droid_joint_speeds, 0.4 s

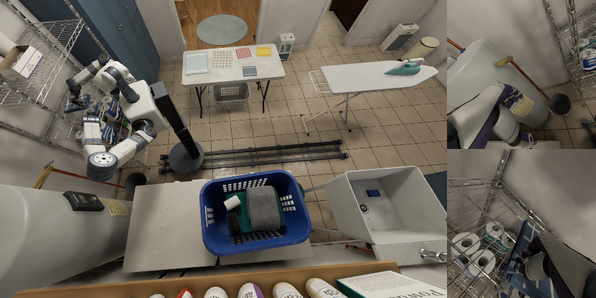R joints 107 73 -118 85 78 -45 31, 601 -516 992, 0 0 -100, 98 -20 0, 0, tips 15 37 125, 17 52 126, 6 44 68, -10 40 61, -21 39 55. L joints 151 46 -111 141 97 -75 91, 363 134 1188, 1 0 -100, -100 0 -1, 80, tips 15 1 124, 21 -94 126, 4 -95 126, -12 -95 121, -27 -94 108. Torso joints 722. Base. Camera -201 845 2010, -14 -38 -92, -90 42 -4

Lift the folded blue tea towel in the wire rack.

[0.05, 0.02, 0.04, 0.02, 0.02, -0.08, -0.03, 1.00, 0.000, 0.000, 0.000, 0.000, 0.000, 0.000, 0.000, 0.000, -0.010, 0.000, 0.002, -0.004, -0.001, 0.003, -0.003, 0.00, 0.01, 0.00, 0.00, 0.00, 0.00, 0.00, 0.16, 0.000, 0.000, 0.000, 0.000, 0.000, 0.000, 0.000, 0.000, 0.000, 0.000, 0.000, 0.000, 0.000, 0.000, 0.000, 0.000, 0.000, 0.000, 0.000]
